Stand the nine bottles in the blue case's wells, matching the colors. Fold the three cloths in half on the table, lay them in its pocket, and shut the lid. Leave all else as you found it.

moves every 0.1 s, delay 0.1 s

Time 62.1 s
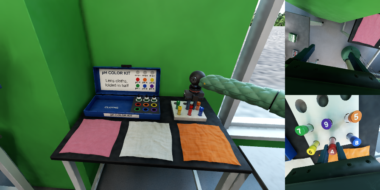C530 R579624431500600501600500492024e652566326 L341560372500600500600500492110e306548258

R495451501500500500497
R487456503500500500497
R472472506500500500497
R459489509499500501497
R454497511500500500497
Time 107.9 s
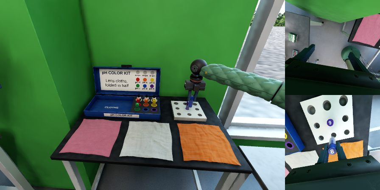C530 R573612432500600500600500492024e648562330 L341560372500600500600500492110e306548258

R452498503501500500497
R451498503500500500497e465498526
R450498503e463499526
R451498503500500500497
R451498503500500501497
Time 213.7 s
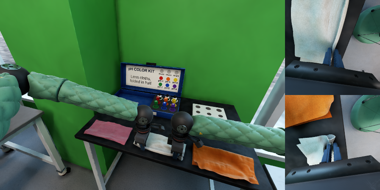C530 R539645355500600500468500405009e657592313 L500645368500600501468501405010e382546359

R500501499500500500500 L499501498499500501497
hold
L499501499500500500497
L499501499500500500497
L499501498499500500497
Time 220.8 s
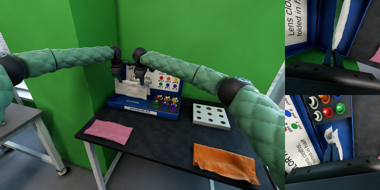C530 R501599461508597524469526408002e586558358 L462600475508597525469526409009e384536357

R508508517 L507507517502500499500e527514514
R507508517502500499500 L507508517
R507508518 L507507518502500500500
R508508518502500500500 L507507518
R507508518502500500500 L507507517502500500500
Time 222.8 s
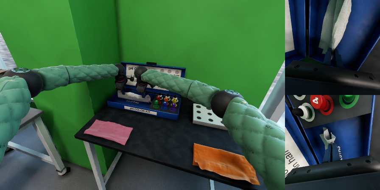C530 R501630465508596525469527409002e584573357 L463630478508596526469527409009e388551360

R497514483498500501500 L496514483498500500500e501512501
R496515483 L496514483498500500500
R495511483498500501500 L495511483498500501500
R495511481498500500500 L494511482498500501500
R496509482498500500500 L495509482498500501500
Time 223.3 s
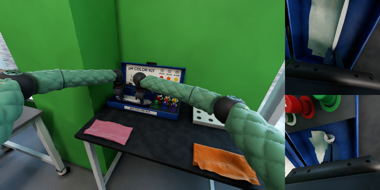C530 R499637456507597522469523408002e587578356 L460637469507597522469523408009e382552357

R497506485498500501500 L496506485498500501500
R498504489 L497504489
R499502492499500500500 L498502491
R500500495 L499500495
L500499498
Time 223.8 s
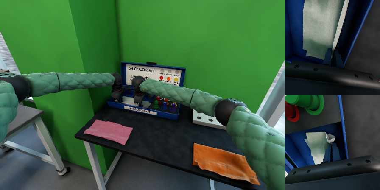C530 R497640451507598520469521407002e589580356 L459640464507598521469522408009e378553356

hold
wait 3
L500497499
hold
hold
hold
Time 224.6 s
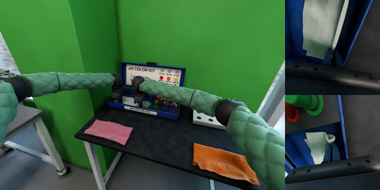C530 R497640451507598520469521407002e589580356 L459640464507598520469522408009e378553356

R501499499500500500521 L500498499499500500515
hold
hold
hold
hold
hold
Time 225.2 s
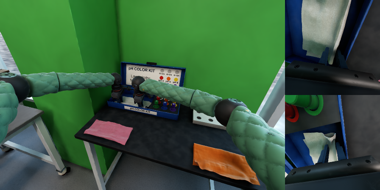C530 R497640451507598520469521407023e589580356 L458640464507598519469521407024e378553356

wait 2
R500492499 L501491499
R501485499499500501500 L502483500499500501500e513497506
R504479502497500501500 L505478504497500502500
R508479506496500501500 L510479511495500502500
R511486512494500502500 L515487517493500502500
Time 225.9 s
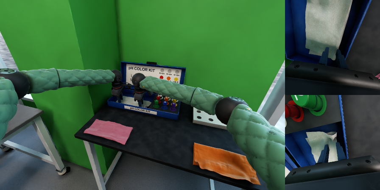C530 R498633452506598517469518407023e589576357 L460633466505598517468517407024e384548358

R515497515492500503500 L517498521493500502500
R516503517491500503500 L518502523493500503500
R515506516492500503500 L516503522493500503500e565520521
R511509510495500502500 L512508515495500502500e557520517
R507512505497500501500 L507513508497500501500
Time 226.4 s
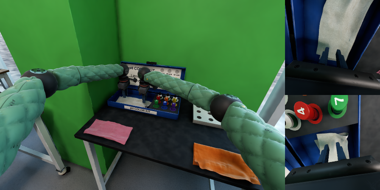C530 R505635461501600502468503405023e582577357 L468634478501600502468503405024e407554366

R503512501 L503512503499500501500
R502507500 L502509501
R502503499500500500500 L501504500500500501500
hold
L501498498
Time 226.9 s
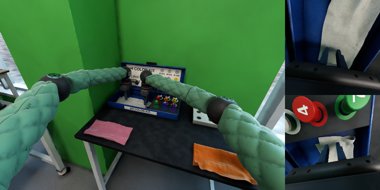C530 R506640462500600500468500405023e580579357 L469640480500600500468500405024e412558367

hold
hold
R500501499 L501501499
R500505499 L501505499
R501507498 L501506498
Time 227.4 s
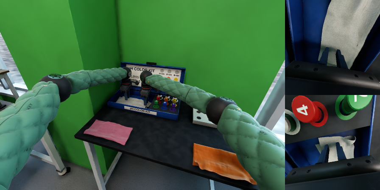C530 R506641462500600500468500405023e580580357 L469641480500600500468500405024e412559368

R501506498 L500506498
R501503499 L500503498
R501501499
L500500499
R501500498
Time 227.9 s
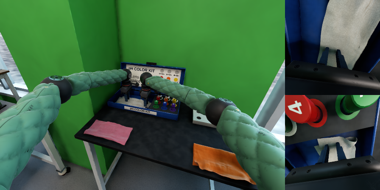C530 R506643462500600500468500405023e579581357 L469643480500600500468500405024e412560368

hold
hold
hold
L500498498
hold
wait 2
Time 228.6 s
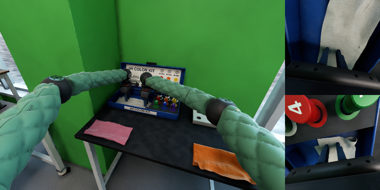C530 R506643462500600500468500405023e579581357 L469643480500600500468500405024e412560368

R500499499
R499499501 L499499499
R498500503 L497499500
R497499504 L495498500
R497499504 L495499499
R497499504 L496499499
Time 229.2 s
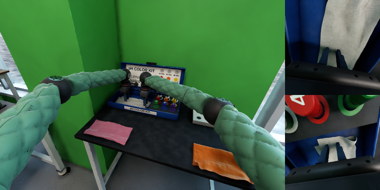C530 R505643464500600500468500405023e576580358 L467643480500600500468500405024e411560368

R498499505 L496498500
R498499505 L496499500
R497499504 L496499499
R497499504 L496498499
R498499504 L496499500
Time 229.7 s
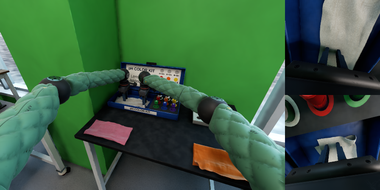C530 R503643468500600500468500405023e570579359 L465643481500600500468500405024e410561367

hold
hold
hold
R501493500501500500500
R501487502502500500500
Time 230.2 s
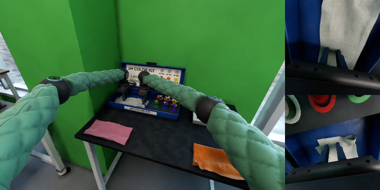C530 R503642469500600500468501405023e569579359 L464643481500600500468500405024e411561367

R503484509504500499500
R506486516507500498500
R508490521508500497500
R509496522508500497500
R507502519506500498500
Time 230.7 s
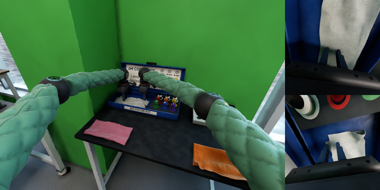C530 R506637478504599511469512406023e565574360 L464643481500600500468500405024e410561367

R506506513504500499500
R503507505
R503506501
R501503498
hold
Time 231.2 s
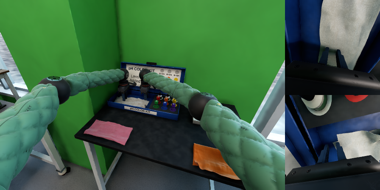C530 R507642482505599515469515406023e561575359 L464643481500600500468500405024e410561367

hold
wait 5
R500498498500500500493
R500499498
R501499497500500500493
R502500497500500500494
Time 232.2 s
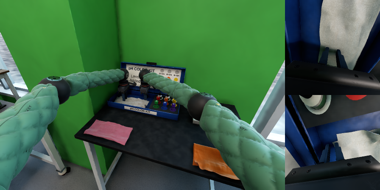C530 R507642482505599515469515406011e560575359 L464643481500600500468500405024e411561367

hold
hold
hold
R501499498
R501501498
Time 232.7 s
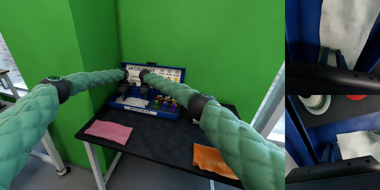C530 R507642483505599514469515406010e560576359 L464643481500600500468500405024e410561367

R501503497
R501504497
hold
hold
R501503497
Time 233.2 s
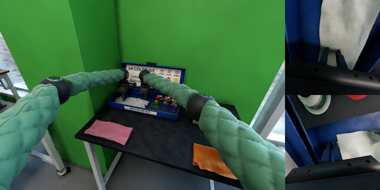C530 R507643483505599514469515406010e559576360 L464643481500600500468500405024e411561368

R501502497
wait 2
R502502497
R504502496
R505502495
R506502495
R507502495
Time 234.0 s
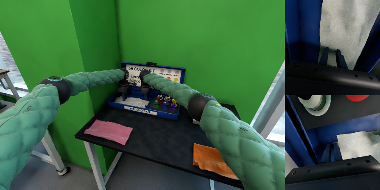C530 R508643482505599515469515406010e562576360 L464643481500600500468500405024e411561368

R507502495
R507502496
R507502496
R507502495
R507503495
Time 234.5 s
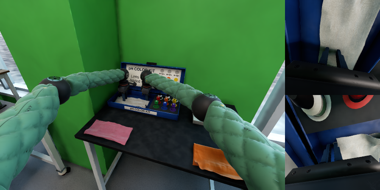C530 R510643481505599515469515406010e566576359 L464643481500600500468500405024e411561368

R508503496
R508502496
R507502496
hold
hold
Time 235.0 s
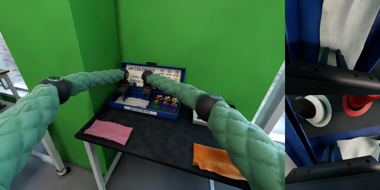C530 R512643480505599515469515406010e569577359 L464643481500600500468500405024e411561368

hold
R502491497 L499487497501500500493
R501478495500500500500 L499473497
R499461493 L500457496502500499500
R499451491 L502450493503500499492e500482500
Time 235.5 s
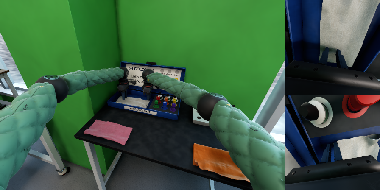C530 R512637479505599514469515406010e573572359 L464636480500600501468501405017e406556366

R502451484499500500500 L504450486e497479498
R506458476498500501500 L508458477502500500500e492483497
R513472465497501501500 L514472466e486489495
R516487456497500501500 L518487457499499500500e486496495
R518496453497500501500 L520495453e489497496
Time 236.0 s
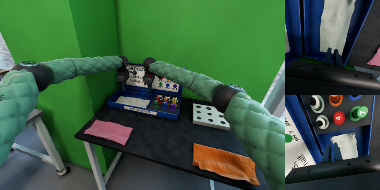C530 R515617466504599512468513406010e592566357 L468616469501600505468506406009e393543362

R520497452496500501500 L521497451498500500500
R519497451496500502500 L521496450
R518497451 L520496451498500500500e494501498
R519498451497500501500 L520497451e496497498
R520498450496500501500 L521497451498500500500
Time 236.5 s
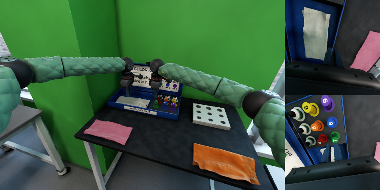C530 R524615441502600508468509406010e617569347 L478614443501600503468503405009e383537357

R519498451496500501500 L521497452
R519498451497500501500 L522498451498500501500e502501501
R521498452497500501500 L524499452e507498503
R524499453496500501500 L527499455498500500500e511499505
R526501456 L529500458
